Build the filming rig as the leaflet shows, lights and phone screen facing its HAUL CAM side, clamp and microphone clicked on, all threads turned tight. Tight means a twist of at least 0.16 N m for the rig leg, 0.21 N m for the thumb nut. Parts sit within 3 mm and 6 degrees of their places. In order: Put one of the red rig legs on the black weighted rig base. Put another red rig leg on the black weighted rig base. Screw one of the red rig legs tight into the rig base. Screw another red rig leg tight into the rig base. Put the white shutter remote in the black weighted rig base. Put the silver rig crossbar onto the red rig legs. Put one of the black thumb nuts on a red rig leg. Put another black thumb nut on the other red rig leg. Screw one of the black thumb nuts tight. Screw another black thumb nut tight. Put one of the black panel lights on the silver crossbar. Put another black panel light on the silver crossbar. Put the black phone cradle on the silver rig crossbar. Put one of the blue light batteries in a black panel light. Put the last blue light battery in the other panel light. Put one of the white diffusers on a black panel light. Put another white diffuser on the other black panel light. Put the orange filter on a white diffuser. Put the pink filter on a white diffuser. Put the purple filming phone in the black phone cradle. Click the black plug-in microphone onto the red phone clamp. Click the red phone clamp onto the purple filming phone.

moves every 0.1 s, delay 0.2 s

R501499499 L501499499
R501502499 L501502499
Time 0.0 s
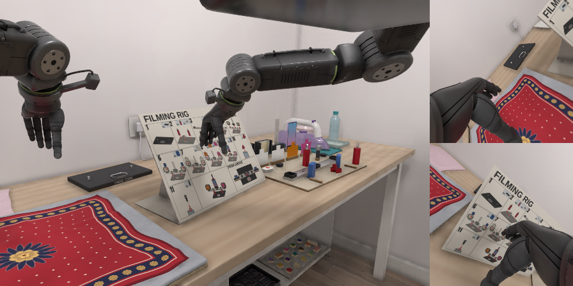C513 R499543427500600500446500584080t513490603i518589604m503590605r489590602l476588586e587488406 L421535388500600500554500416081t513510603i518411604m503410605r489410602l476412586e413487294

R501509499e499510500 L501509499e501510501
R500519499e499519500 L501518499e501519501
R500526499e499526500 L500526499e500526501
R500527499e499528500 L500527500e500528501
R501523499e500526501 L500523500e499526501
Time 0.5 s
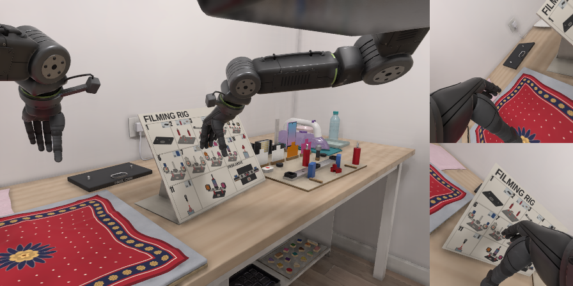C513 R499547426500600500446500584080t513490603i518589604m503590605r489590602l476588586e587492406 L421539387500600500554500416081t513510603i518411604m503410605r489410602l476412586e413492294

R501515499 L501515499
hold
L501501499
hold
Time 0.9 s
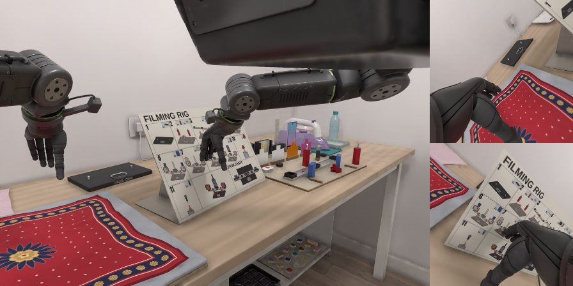C513 R499554426500600500446500584080t513490603i518589604m503590605r489590602l476588586e587499406 L421546388500600500554500416081t513510603i518411604m503410605r489410602l476412586e413499294

hold
hold
hold
Ri501500500r500487501l500496502
Ri502500500m501500500r500463494l502476506
